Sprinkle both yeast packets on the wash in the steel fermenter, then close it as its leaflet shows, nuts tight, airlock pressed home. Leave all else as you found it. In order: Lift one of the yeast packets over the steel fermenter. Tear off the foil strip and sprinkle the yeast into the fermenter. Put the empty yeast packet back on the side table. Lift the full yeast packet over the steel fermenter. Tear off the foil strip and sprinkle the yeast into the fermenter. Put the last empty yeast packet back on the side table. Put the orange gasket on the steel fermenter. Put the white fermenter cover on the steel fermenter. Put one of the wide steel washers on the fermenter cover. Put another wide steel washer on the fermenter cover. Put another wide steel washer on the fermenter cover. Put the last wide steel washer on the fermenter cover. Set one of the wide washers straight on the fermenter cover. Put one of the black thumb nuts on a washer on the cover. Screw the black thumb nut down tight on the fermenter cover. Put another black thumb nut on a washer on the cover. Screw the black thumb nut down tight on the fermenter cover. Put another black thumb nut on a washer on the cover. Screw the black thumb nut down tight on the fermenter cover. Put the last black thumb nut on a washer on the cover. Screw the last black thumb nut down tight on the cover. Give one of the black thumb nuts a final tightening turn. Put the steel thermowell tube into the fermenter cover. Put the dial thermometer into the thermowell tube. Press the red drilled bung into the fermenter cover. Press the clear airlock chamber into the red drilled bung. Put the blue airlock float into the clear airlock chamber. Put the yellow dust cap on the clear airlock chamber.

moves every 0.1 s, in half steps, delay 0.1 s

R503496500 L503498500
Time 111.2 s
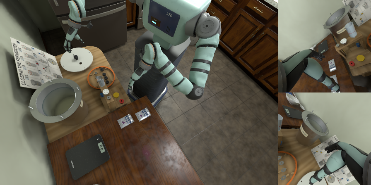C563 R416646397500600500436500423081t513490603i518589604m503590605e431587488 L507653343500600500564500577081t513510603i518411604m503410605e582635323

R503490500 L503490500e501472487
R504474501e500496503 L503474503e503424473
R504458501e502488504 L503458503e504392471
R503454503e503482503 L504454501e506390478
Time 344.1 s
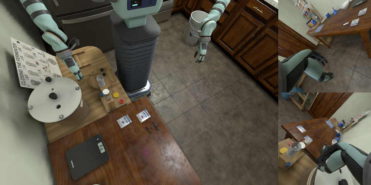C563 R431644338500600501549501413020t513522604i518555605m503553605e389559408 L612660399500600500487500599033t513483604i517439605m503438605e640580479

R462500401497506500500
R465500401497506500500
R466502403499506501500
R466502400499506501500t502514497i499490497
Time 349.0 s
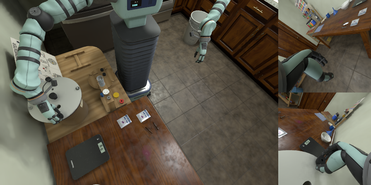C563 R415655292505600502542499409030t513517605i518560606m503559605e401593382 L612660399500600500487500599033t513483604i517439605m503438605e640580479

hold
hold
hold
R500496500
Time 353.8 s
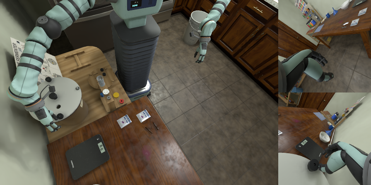C563 R415655287505600502541500409033t507521603i518567605m503566605e407597378 L612660399500600500487500599033t513483604i517439605m503438605e640580480

R528498520t502488501
R536496508t506491501
R532496494t509495501
R526496480t510501501
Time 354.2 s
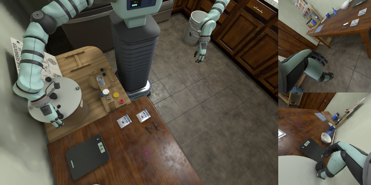C563 R419656289505600502542500409049t506505604i518567605m503566605e405595380 L612660399500600500487500599033t513483604i517439605m503438605e640580479

R514496472t509506501
R500496470t505510500
R486498474t500513500
R475498483t495513500
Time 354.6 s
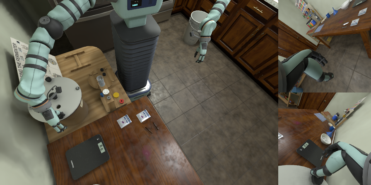C563 R421655283505600502541500409047t523507604i518567605m503566605e414599373 L612660399500600500487500599033t513483604i517439605m503438605e640580479

R467498498t493510500
R465498512t492504500
R471498523t489499500
R482500532t489494501
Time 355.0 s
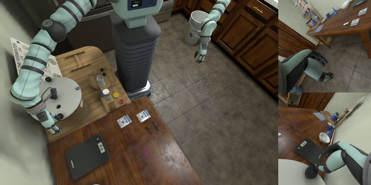C563 R416655283505600502541499409029t516525603i518567605m503566605e412599374 L612660399500600500487500599033t513483604i517439605m503438605e640580480

R498500536t491488502
R509498535t497485502
R509496532t502485501e471480520
R503496530t506489501e476480521
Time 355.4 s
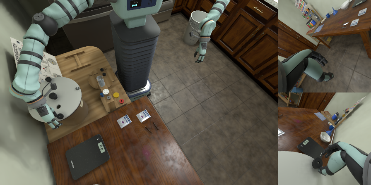C563 R415656289505600502542499409039t504515604i518567605m503566605e405597379 L612660399500600500487500599033t513483604i517439605m503438605e640580480

R500494518t506496500
Rt504502500
Rt503504500
hold
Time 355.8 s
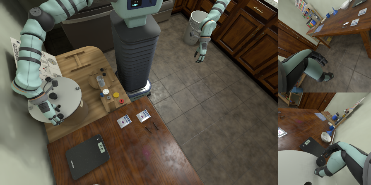C563 R416655292505600502541499409044t511510604i518567605m503566605e402594382 L612660399500600500487500599033t513483604i517439605m503438605e640580479

hold
hold
R500500506
R500502506
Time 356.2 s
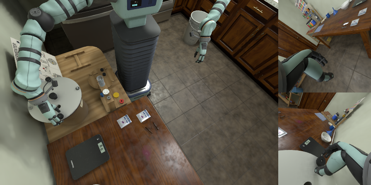C563 R416656292505600502542499409042t512512604i518567605m503566605e402594382 L612660399500600500487500599033t513483604i517439605m503438605e640580479

hold
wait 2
Rt500505500i500495500m501495500
hold
Ri500495500m500495500
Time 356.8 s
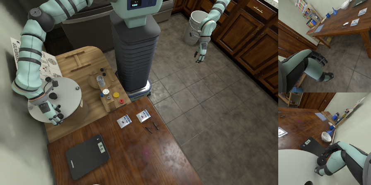C563 R416656292505600502542500409038t513514604i518564606m503564605e402594382 L612660399500600500487500599033t513483604i517439605m503438605e640580479

R500498503t500504500i500494500m500495500
Rt500504500i500494500m500495500
Rt500504500i500494500m500495500
Rt500504500i500494500m500495500
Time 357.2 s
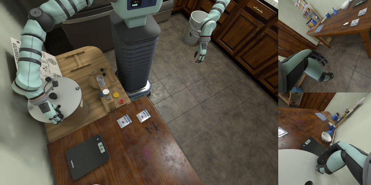C563 R415657292505600502542499409028t513518604i518558606m504559605e402594382 L612660399500600500487500599033t513483604i517439605m503438605e640580479

Rt500504500i500499500m500495500
Rt500499500m500495500
Rt501509498i499491498m500497499
Rt503527490i499479492m500492496
Rt505538482i498473488m500488494
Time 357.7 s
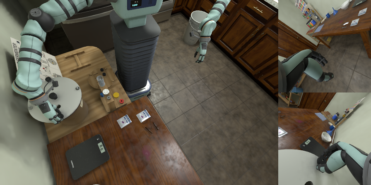C563 R416657292505600502542499409021t513521604i518555606m503554606e402594382 L612660399500600500487500599033t513483604i517439605m503438605e640580479

Rt505536483i498475488
Rt505534484i497475489
Rm501489495
hold
hold
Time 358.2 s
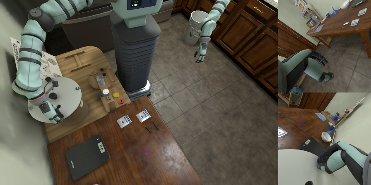C563 R416657292505600502542499409018t512523604i518554606m502553605e402594382 L612660399500600500487500599033t513483604i517439605m503438605e640580479

R500496503500520500500
R500496503500544500500
R499496501501562501500
R500496503501574501500t507539479i499470485m502487494
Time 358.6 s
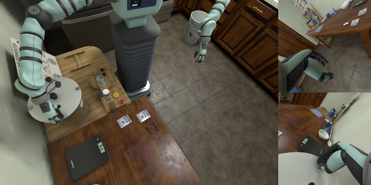C563 R416657292505600501527500404018t512523604i517554606m502553605e400591383 L612660399500600500487500599033t513483604i517439605m503438605e640580479

R499496504500584500500t507542475i499468482m502485493
R500496503500590500500t508544472i499466480m501484492
R500496503499592501500t508544473i498466481
R500496503499594501500
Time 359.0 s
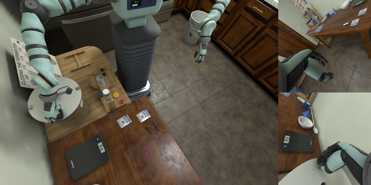C563 R415657292505600499466501406018t512523604i518554605m504553605e402585382 L612660399500600500487500599033t513483604i517439605m503438605e640580479

R497496503499596501500t508544472
R497496503500596500500
R497496503501596501500t508542475i498469483m502487493
R499494504501596501500t509543474
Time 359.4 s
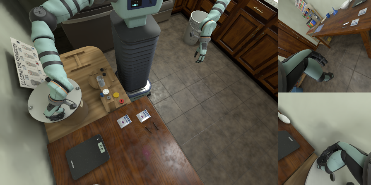C563 R415657292502600495409500459017t511523604i518553605m502552604e415591371 L612660399500600500487500599033t513483604i517439605m503438605e640580479

R499494504500584500500t508540478i498472485m502488494
R499494504499564501500t508536482i498474488m501489495
R499494504499538501500
R497494506500516500500t510540478i498472486m500486494
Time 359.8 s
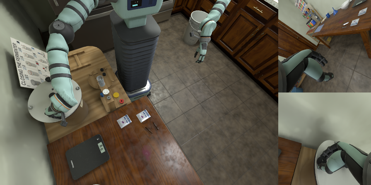C563 R415657292499600495401500510018t509522604i518553605m504553605e429595365 L612660399500600500487500599033t513483604i517439605m503438605e640580479

Rt510537482i498475488m500488495
Rt510540478i498472485m500486494
Rt511543475i498470484m500485493
R499496504t505523492i499485494m500493497
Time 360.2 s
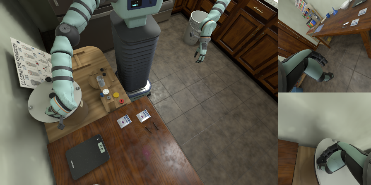C563 R415657292499600495401500517018t510522604i518553606m504553605e433596364 L612660399500600500487500599033t513483604i517439605m503438605e640580480

Rt499500500i501500500m500501500
Rt499499500i500501500
Rt499499500i500502500m501502500
Rt500499500i500502500m501502500
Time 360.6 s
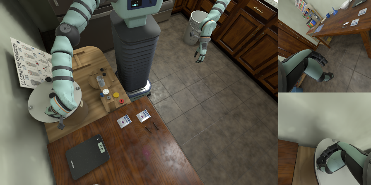C563 R415657292499600495401500517022t510519605i519555606m504554605e433596364 L612660399500600500487500599033t513483604i517439605m503438605e640580480

Rt500498499i500503500m500504500
Rt501494499i500508500m500509500
Rt502494500i499508500
Rt502496500
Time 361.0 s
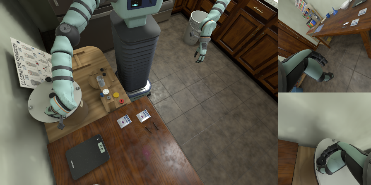C563 R415657292499600495401500517029t510517604i519558606m504559605e433596364 L612660399500600500487500599033t513483604i517439605m503438605e640580479

Rt501499501m499502500
Rt501501500
hold
R500496503500486500500
R503496503500468500500
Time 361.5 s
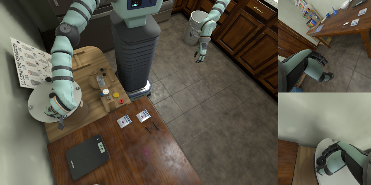C563 R415657292499600495401500517037t512514604i518564606m503564605e433596364 L612660399500600500487500599033t513483604i517439605m503438605e640580479

R502496504500444500500e428472527
R499498504500422500500
R497498503500410500500
R499496501500404497500
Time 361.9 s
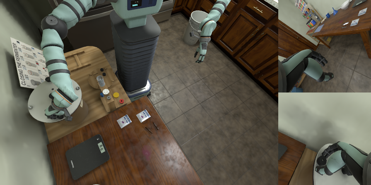C563 R415657292500600495403499477037t513514604i518564606m503564605e418591369 L612660399500600500487500599033t513483604i517439605m503438605e640580480

R501496501500404497500
R501496501500404500500
R501496501500406500500
R501496501500406497500
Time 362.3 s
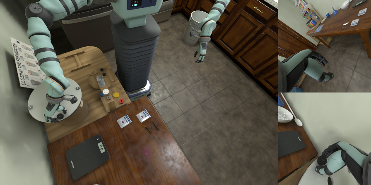C563 R416657292503600498450500413037t513514604i518564606m503564605e402586381 L612660399500600500487500599033t513483604i517439605m503438605e640580479

R501496501500410497500
R499494499499414499500
R499494499499416499500
R500496500499412499500
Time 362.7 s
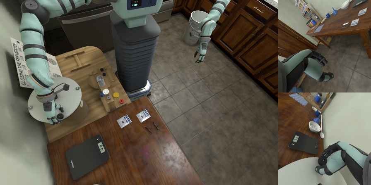C563 R416657292504600501507501400037t513514604i518564606m503564605e400587383 L612660399500600500487500599033t513483604i517439605m503438605e640580479

R499496501499412499500
R500498503499428499500
R503498503499450499500
R503496505500474500500
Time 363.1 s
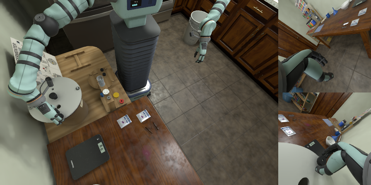C563 R416657292504600503566499425037t513514604i518564606m503564605e411600376 L612660399500600500487500599033t513483604i517439605m503438605e640580479

hold
R499496504
hold
hold
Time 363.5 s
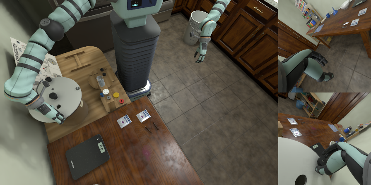C563 R416657292504600503571499430037t513514604i518564606m503564605e412600375 L612660399500600500487500599033t513483604i517439605m503438605e640580479

Rt500503500i500494499m500496500
Rt500505500i500493499m500495500
Ri500494500m500495500
Rt500504500i500496500m500495500
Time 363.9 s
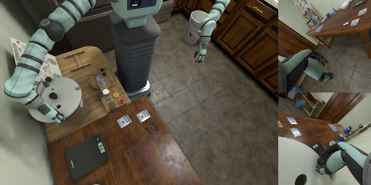C563 R416657292504600503571500430029t513517604i518559605m503560605e412600375 L612660399500600500487500599033t513483604i517439605m503438605e640580479

Rt500503500i500496500m500495500
Rt500503500i500495500m500495500
Rt500499500i500495500m500495500
Rt500502500i500498500m500499500
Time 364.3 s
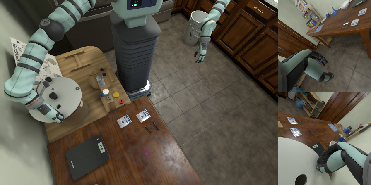C563 R416657292504600503571500430023t513520604i518556605m503556605e412600375 L612660399500600500487500599033t513483604i517439605m503438605e640580479

Rt502522493i499486495m501493497
Rt505539482i499476489m501488494
R500496503500512500500t507546473i499470483m501484492
R499494501500544500500
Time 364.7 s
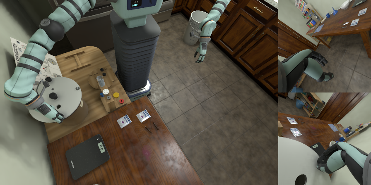C563 R416657292504600503570500429019t512522604i516553605m504553605e412600375 L612660399500600500487500599033t513483604i517439605m503438605e640580479

R499494501499574501500t508545472i500469482m500483492
R500494503499586501500i499469483
R500496503500588500500
R499496501499586499500
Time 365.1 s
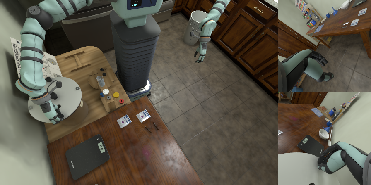C563 R416657292504600502523501403017t509523604i518553605m500553605e401593383 L612660399500600500487500599033t513483604i517439605m503438605e640580479

R497496503499578499500
R497494503499548499500
hold
Rt516544472
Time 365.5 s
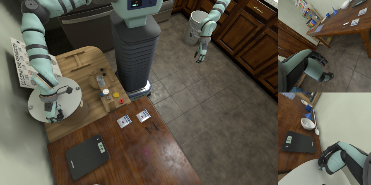C563 R416657292505600499479500402017t505523603i518552605m500553605e401586383 L612660399500600500487500599033t513483604i517439605m503438605e640580479

hold
R496496504500510500500
R496496504500548500500
R496496504501576501500
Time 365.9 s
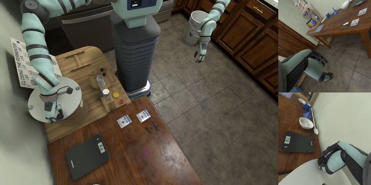C563 R416657292505600498465500406017t507523603i519553605m500553605e401586382 L612660399500600500487500599033t513483604i517439605m503438605e640580480

R496494504499554501500
R496494504499520501500
hold
Rt516544472i498469482
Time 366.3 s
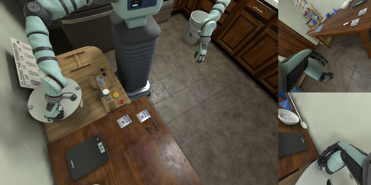C563 R416657292504600496444499417017t507523603i519552605m500553605e403587380 L612660399500600500487500599033t513483604i517439605m503438605e640580479

R496494504503512500500
R497496506503550500500
R496496507500576500500
R497494506499554501500e534506474
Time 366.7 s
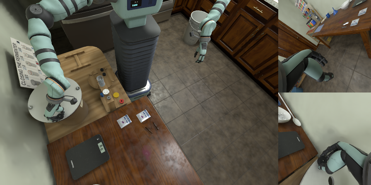C563 R416657292504600496427500432017t508523604i519553605m500553605e406588378 L612660399500600500487500599033t513483604i517439605m503438605e640580480

R499494507501520501500
Rt516545471
hold
R496496507500512500500
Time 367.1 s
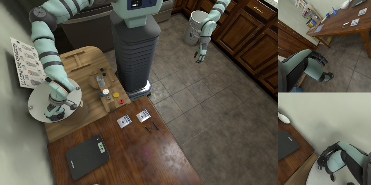C563 R416657292502600495418499443017t508523603i519552605m500553605e410588375 L612660399500600500487500599033t513483604i517439605m503438605e640580480

R496496507500550500500
R499496507501576499500t517545470i498468481
R500496506503554500500
R499494507501522501500
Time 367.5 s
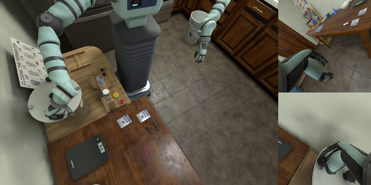C563 R416657292501600494403500475015t506524603i520552605m499552605e416591371 L612660399500600500487500599033t513483604i517439605m503438605e640580480

Rt520544471i498467480m505484492
hold
R499494507501512499500
R500496506501548499500t520545470
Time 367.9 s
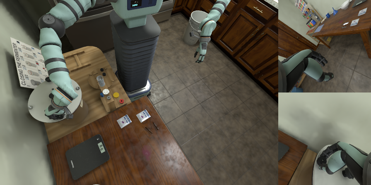C563 R415657292500600494402499479017t506524603i520552605m506554605e418591370 L612660399500600500487500599033t513483604i517439605m503438605e640580480

R502496507501574499500
R503496508503554500500
Ri498469480m497481490
R502494510500506500500
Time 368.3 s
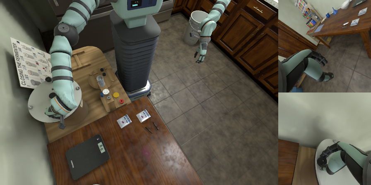C563 R415657292498600496401499516016t503524603i520551605m507555605e432595364 L612660398500600500487499599033t513483604i517439605m503438605e640580479

R501494511
hold
Rt519537482i497477488m497485493
Rt506511498i498493498m499496499
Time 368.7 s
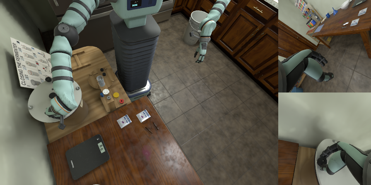C563 R415657292498600495401499516016t502524603i520550605m507554605e432595364 L612660399500600500487500599033t513483604i517439605m503438605e640580480

Rt500499500i500501500m501500500
Rt501499500i500502500m502501500
Rt501498500i500502500m501501500
Rt501498500i500502500m501502500
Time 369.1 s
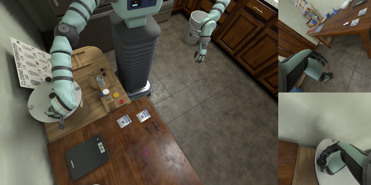C563 R415657292498600495401499517021t502521603i521554605m506556606e432595364 L612660399500600500487500599033t513483604i517439605m503438605e640580480

Rt503494500i499505500m501506500
Rt506491501i499511500m499510500
Rt508494502i498510500m497507500
Rt507497502i498505500m497503500
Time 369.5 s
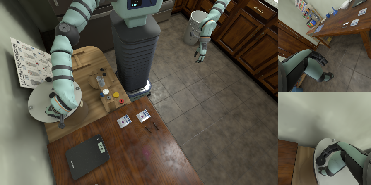C563 R415657293498600495401499517037t507514604i519563605m506565606e433596364 L612660399500600500487500599033t513483604i517439605m503438605e640580479

Rt505500501
hold
R499496504500496500500
R499496501500480500500
